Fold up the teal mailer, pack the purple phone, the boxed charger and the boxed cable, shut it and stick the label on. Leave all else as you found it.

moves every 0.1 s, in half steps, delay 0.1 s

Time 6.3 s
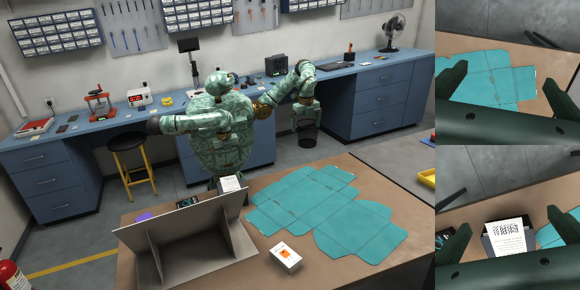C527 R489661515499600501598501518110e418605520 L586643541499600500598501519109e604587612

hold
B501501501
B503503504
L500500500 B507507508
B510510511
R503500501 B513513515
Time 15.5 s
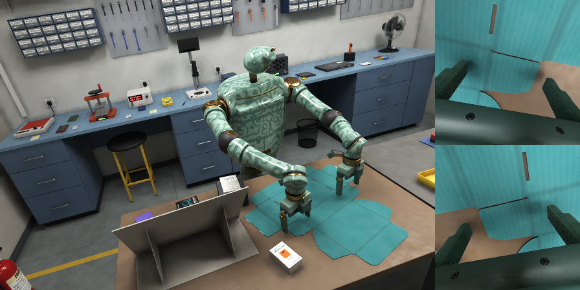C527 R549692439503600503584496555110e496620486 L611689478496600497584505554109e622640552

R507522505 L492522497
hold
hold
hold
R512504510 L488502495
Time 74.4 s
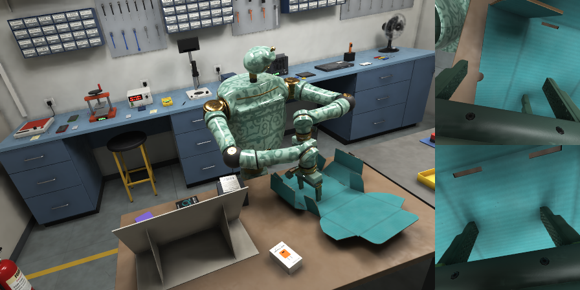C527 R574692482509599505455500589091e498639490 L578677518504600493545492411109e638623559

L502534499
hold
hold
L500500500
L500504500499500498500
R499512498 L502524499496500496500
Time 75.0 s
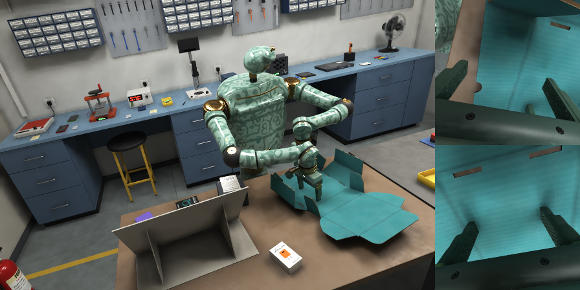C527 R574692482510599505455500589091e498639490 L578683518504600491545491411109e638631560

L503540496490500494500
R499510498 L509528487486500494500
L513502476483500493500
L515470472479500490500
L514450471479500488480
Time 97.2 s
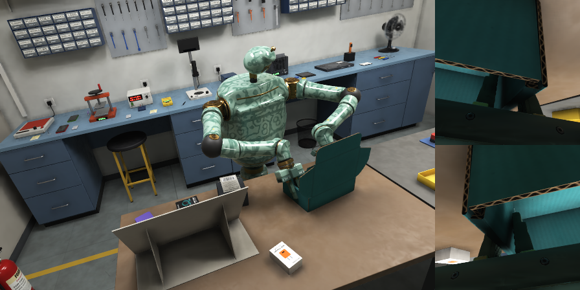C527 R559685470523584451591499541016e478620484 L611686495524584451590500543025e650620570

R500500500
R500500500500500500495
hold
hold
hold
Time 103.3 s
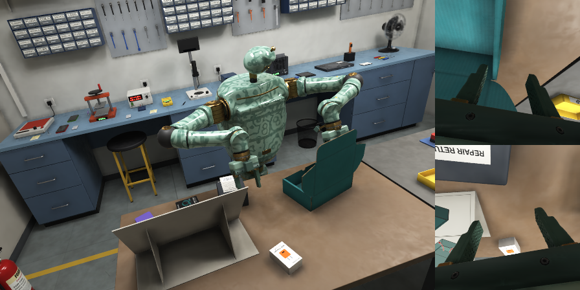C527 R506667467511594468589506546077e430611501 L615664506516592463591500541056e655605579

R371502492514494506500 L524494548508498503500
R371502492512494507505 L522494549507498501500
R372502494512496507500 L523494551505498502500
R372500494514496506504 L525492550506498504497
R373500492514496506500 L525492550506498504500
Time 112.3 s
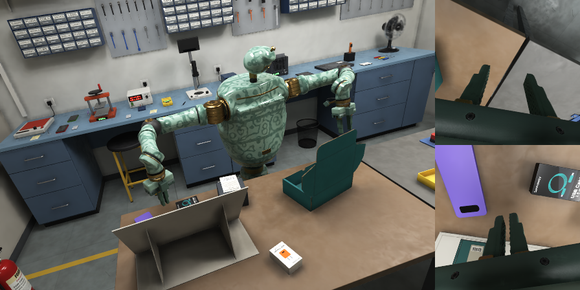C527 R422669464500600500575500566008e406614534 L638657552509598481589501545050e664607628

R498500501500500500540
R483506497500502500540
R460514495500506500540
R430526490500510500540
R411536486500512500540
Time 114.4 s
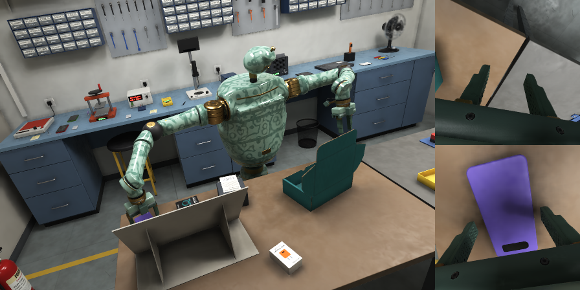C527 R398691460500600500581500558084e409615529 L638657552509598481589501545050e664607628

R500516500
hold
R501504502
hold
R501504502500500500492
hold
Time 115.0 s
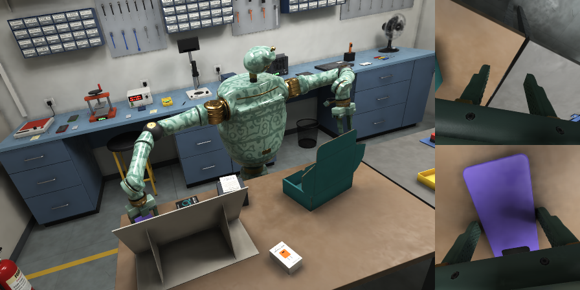C527 R398693460500600500581500558084e409615527 L638657552509598481589501545050e664607628

R500504500500500500492
hold
R500504500500500500492
hold
hold
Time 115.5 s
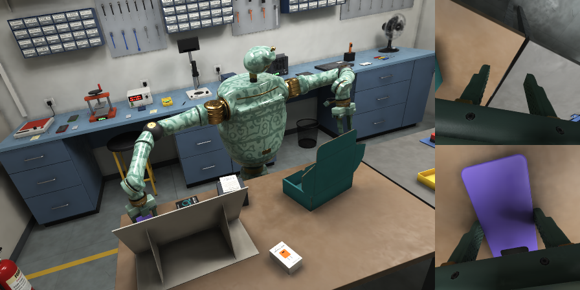C527 R399693460500600500582500558072e409615528 L638657552509598481589501545050e664607628

hold
R500490500
R501474502
R506448504
R521426505e489496523
R551424508500498500500e488500526
R580432512500494500500
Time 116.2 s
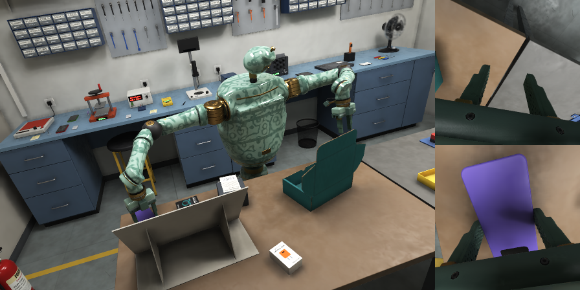C527 R401683460500600500582500558072e407614531 L638657552509598481589501545050e664607628

R601438515502486499500
R616444518501476497500
R623458519501470497500
R625474523502466499500
R628488524502464499500
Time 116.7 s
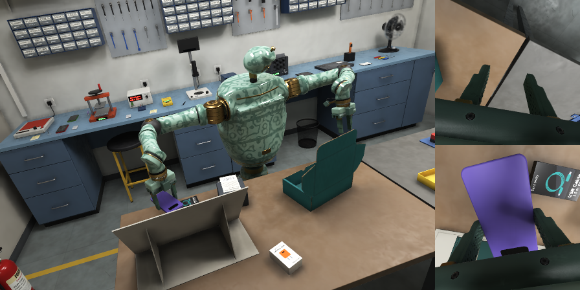C527 R428668464500600499571501570072e406613534 L638657552509598481589500545050e664607628

R630496523502464499500
R632498524500462500500
R633498525500462500500
R633498525501464497500
R631498525501464497500
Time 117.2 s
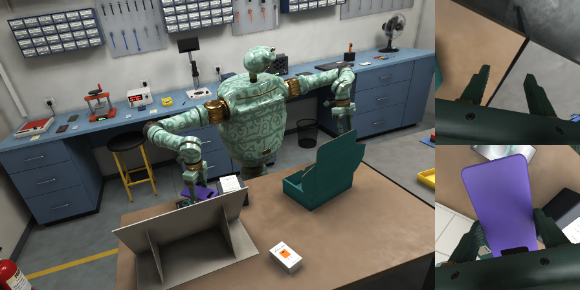C527 R462667471499600500544501590072e412613523 L638657552509598481589500545050e664607628

R631498525500464500500e559498421
R631500525500464500500
R630496523500464500500
R631498526502464499500
R631498525501464497500
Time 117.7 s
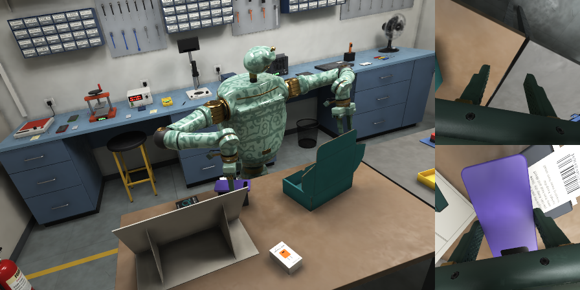C527 R497667477499600500512500599072e429614502 L638657552509598481589500545050e664607628

R631498525501464497500
R631498525499464498500
R631498525499464498500
R629498525500464500500
R629498525500464500500
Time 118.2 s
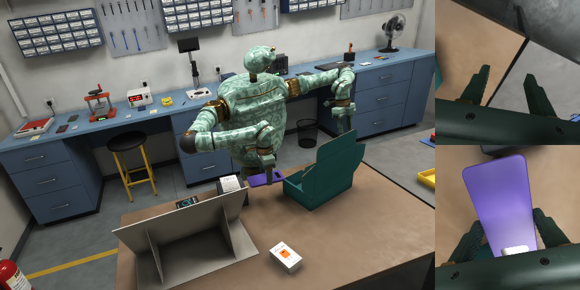C527 R532667484500600500478500598072e460614486 L638657552509598481589500545050e664607628

R629498525501466497500
R629498525501470497500
R628500524499478498500
R624502521499488498500
R603508509
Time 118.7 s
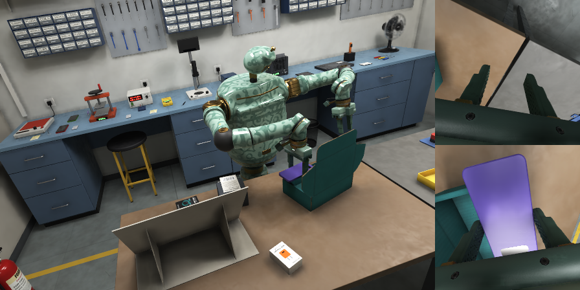C527 R566667490499600500452499588072e495615485 L638657552509598481589500545050e664607628

R576514496
R545516487
R520512486
R505508491
hold
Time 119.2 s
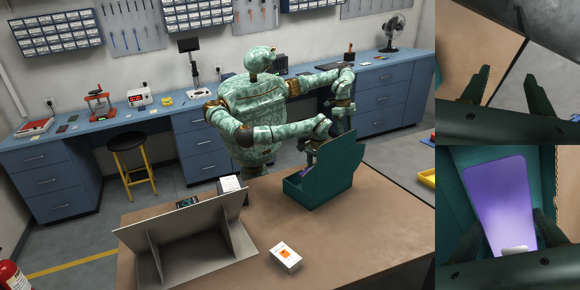C527 R584670489500600500450500587072e512617491 L638658552509598481589501545050e664607628

R499498498
hold
R500500500
R502512499
R501526497
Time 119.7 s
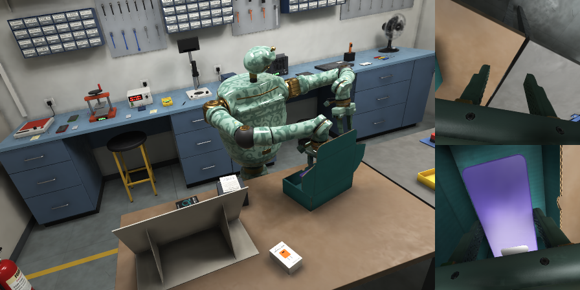C527 R585671489500600500450500587072e512618491 L638658552509598481589501545050e664607628

R501542497
R501554497
R501558497
R500554500
R498542501
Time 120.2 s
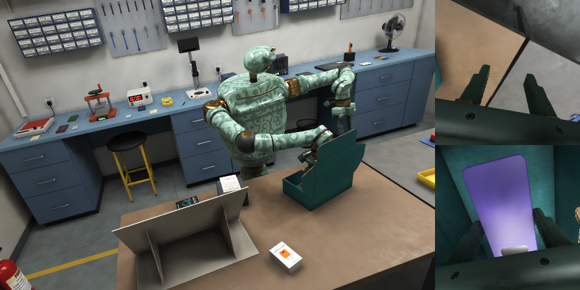C527 R585685488500600500450500587072e513628493 L638658552509598481589501545050e664607628

R498528501
R498518501
R498514501
R500510500
R500506500500500500516
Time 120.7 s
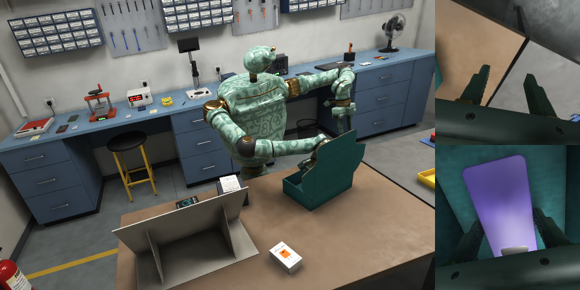C527 R585692488500600500450500587072e513631494 L638657552509598481589501545050e664607628

R500504500
hold
hold
hold
hold
R498478501
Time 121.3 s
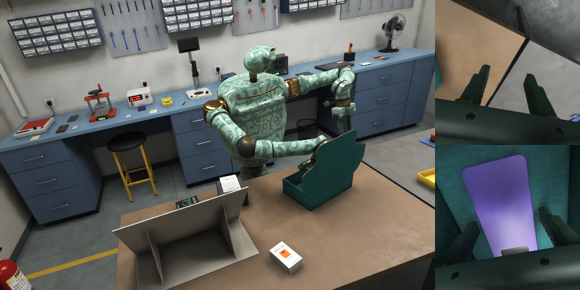C527 R585693488500600500450500587088e513631494 L638658552509598481589501545050e664607628

R498450501
R498416501
R495394503
R476400505500502500500
R450422507500508500500
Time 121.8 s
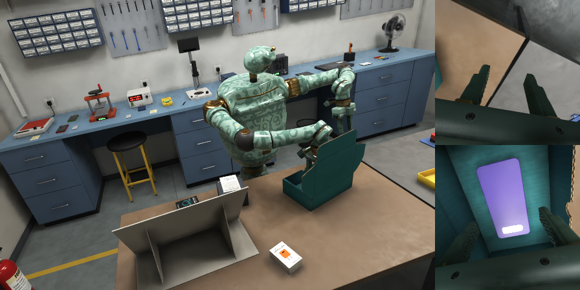C527 R584674488500600500450500587088e512622492 L638658552509598481589501545050e664607628

R421452508502530499500
R402476510504556498500
R396488511503574496500e391476478
R399488512503584496500e391474487
R401488511503590496500e395470496
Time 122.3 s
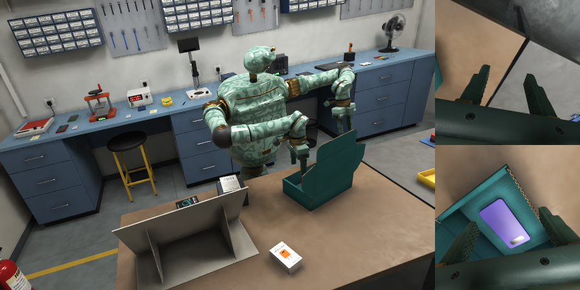C527 R561664490503600500493501600088e490611485 L638658552509598481589501545050e664607628

R400490510503592496500
R398490510503590496500
R398490510501590497500
R398490510501590497500
R398488510498590496500
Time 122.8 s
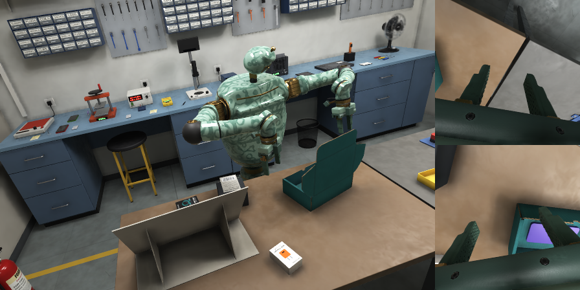C527 R534661493506600496570499572088e462603487 L638657552509598481589501545050e664607628

R398488510498590496500
R402490509499586498500
R421492508500570500500
R447496506500546500500
R475498503498524501500
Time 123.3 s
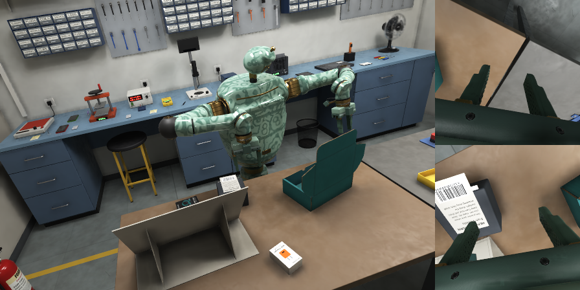C527 R511658495504599490600497507088e438600497 L638657552509598481589501545050e664607628

hold
R498500501
hold
B500500501
B501502508
B502504522
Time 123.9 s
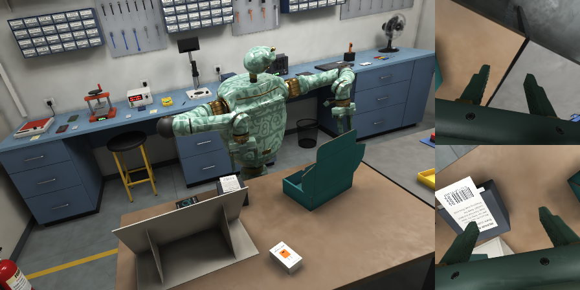C527 R509658495503599490600497501088e435600499 L638657552509598481589501545050e664607628

B503507538
B504510551
B505513561
B505514568
B505514570
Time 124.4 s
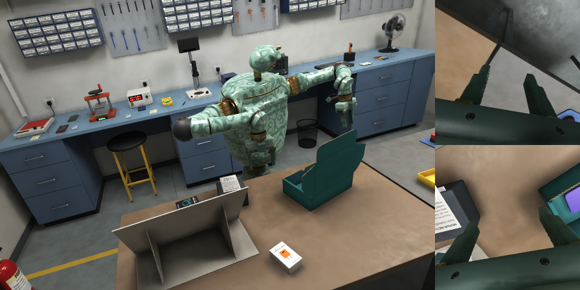C527 R530658494504599490599497516088e457600487 L649657570512598483581500558050e664607649

B505514568
B505513563
B505511555
B504508542
B502506528
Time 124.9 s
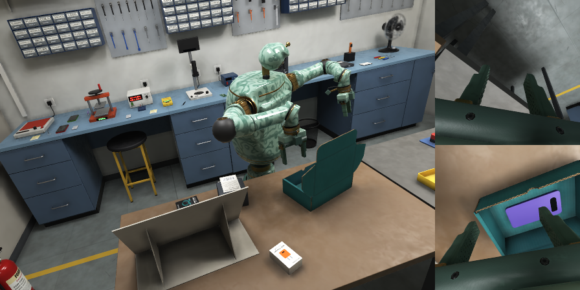C527 R565658500506599491592498539088e495600475 L662658603515598486565501576050e657607683

B501503512
hold
hold
hold
hold
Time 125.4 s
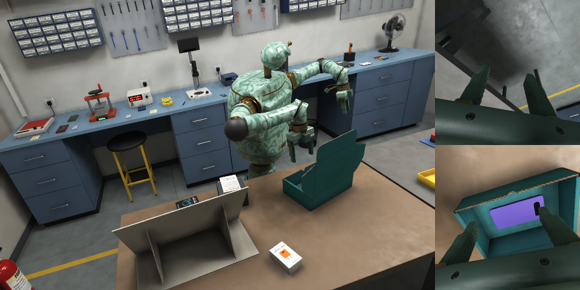C527 R572658502507599492590497544088e503600474 L663657609516598487561501580050e654607689

hold
hold
hold
R482502487500498500500
R462504468
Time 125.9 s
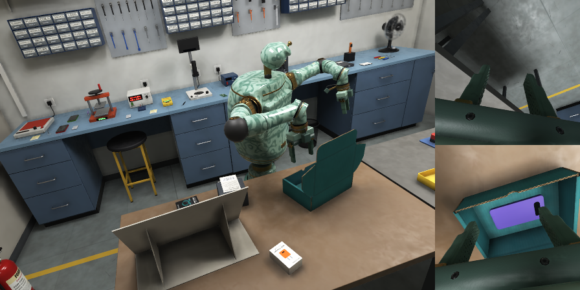C527 R571658502507599492590497544088e503600474 L663658609516598487561501580050e654607689

R436506443501496502500
R418508425501494502500
R407510417501492502500
R405510416500492504500
R405510416500492504500
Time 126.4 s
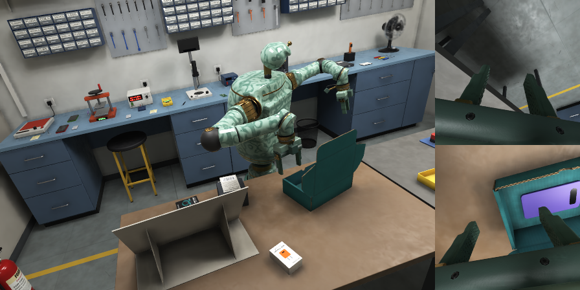C527 R552660484507600493587497549088e479611481 L663657609516598487561501580050e654607689

R406510415500492504500
R409510411499494503500e452538546
R419512409499494503500
R449516398
R482520388499498503500
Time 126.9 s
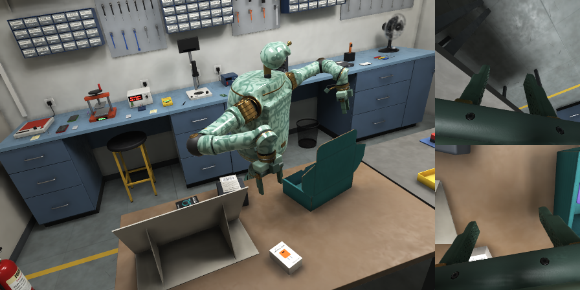C527 R529664460505600495584499554088e462621494 L663657610516598487561501579050e654607689

R505520379
R514520375
R517520376
R517520376
R514522388
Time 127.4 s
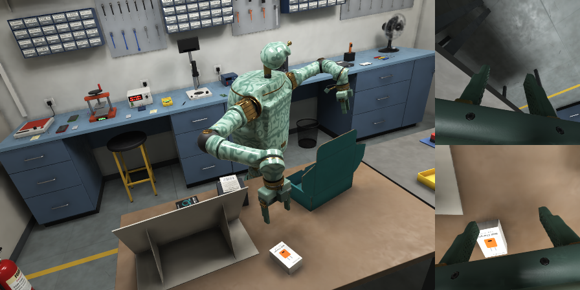C527 R530670428504600496584499555088e475613483 L663657609516598487561501580050e654607689

R507524403
R500526420
R496528433
R497522448
R498514465
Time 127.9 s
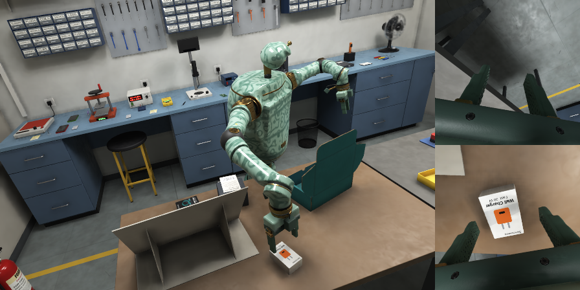C527 R530678405504600495584500555088e498611474 L663657609516598487561501580050e654607689

R500506482
hold
R502498499
hold
hold
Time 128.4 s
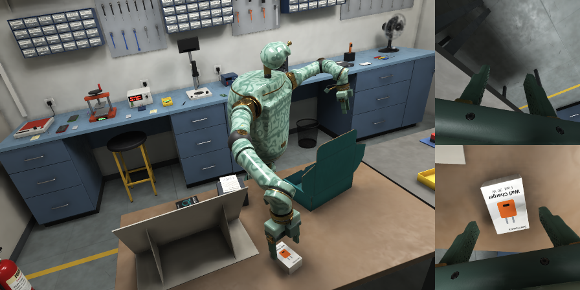C527 R530679402504600494584500555088e505613473 L663657609516598487561501580050e654607689

hold
R500508500
R500520500
R500536500
R500546500
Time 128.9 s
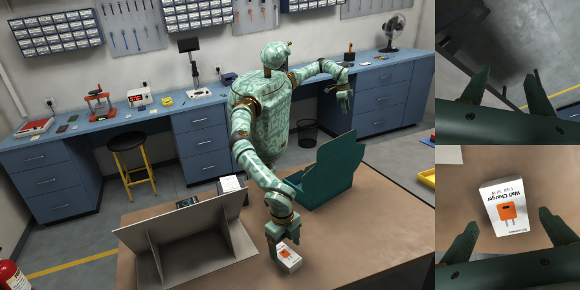C527 R530682402504600494584500555088e506614473 L663657609516598487561501580050e654607689

R500540500
R500528500
R499518503
R501512502
R500506500
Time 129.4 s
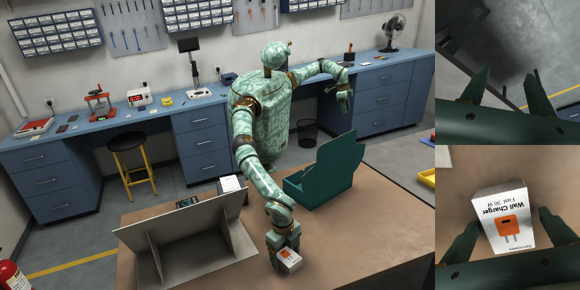C527 R530691402504600494584500555088e508619472 L663657609516598487561501580050e654607689

hold
hold
R500500500500498500496
hold
R498498501500500500496
R498498501
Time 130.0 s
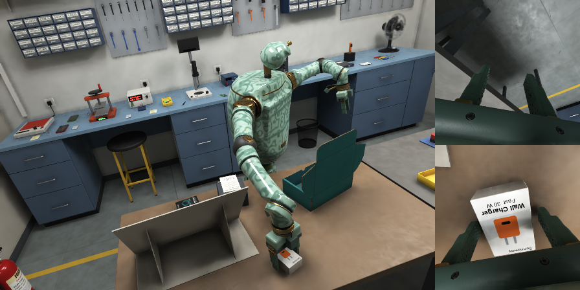C527 R530691401504600494583500556084e509619472 L663657609516598487561501580050e654607689

R498498501500500500496
hold
R501500502500500500496
hold
R500498500500500500496
